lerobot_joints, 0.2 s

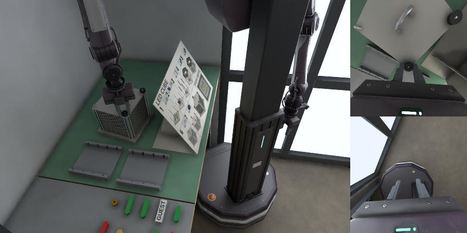R joints -2 15 -127 26 11 -15 -146, -41 -258 591, 0 0 -100, -100 0 0, 40. L joints -5 117 -89 119 5 -2 80, 57 512 990, 0 0 -100, -18 -98 0, 24. Torso joints 940. Base. Camera -733 555 1724, 66 -21 -72, -38 -92 -8
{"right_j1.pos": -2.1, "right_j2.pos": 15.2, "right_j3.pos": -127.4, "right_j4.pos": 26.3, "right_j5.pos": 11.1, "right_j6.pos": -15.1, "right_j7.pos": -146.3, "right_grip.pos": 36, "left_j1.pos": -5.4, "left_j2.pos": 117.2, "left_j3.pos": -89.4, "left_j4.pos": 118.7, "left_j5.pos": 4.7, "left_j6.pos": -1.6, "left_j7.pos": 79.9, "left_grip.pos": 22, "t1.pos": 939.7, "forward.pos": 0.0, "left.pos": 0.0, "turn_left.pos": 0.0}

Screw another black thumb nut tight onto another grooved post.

{"right_j1.pos": -2.1, "right_j2.pos": 15.3, "right_j3.pos": -127.4, "right_j4.pos": 26.5, "right_j5.pos": 11.1, "right_j6.pos": -15.2, "right_j7.pos": -146.3, "right_grip.pos": 37, "left_j1.pos": -9.8, "left_j2.pos": 117.1, "left_j3.pos": -86.6, "left_j4.pos": 118.6, "left_j5.pos": 6.6, "left_j6.pos": -1.7, "left_j7.pos": 53.2, "left_grip.pos": 0, "t1.pos": 939.6, "forward.pos": 0.0, "left.pos": 0.0, "turn_left.pos": 0.0}
